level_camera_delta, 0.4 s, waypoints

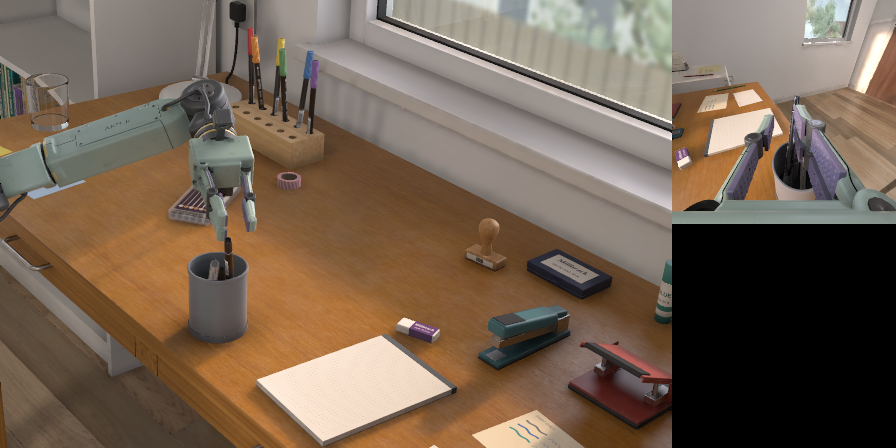R -100 671 1323, 24 25 -94, -97 1 -25, 25. Camera 838, 2 45 89, 100 -5 0

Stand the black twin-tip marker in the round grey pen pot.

R486467554500500500525
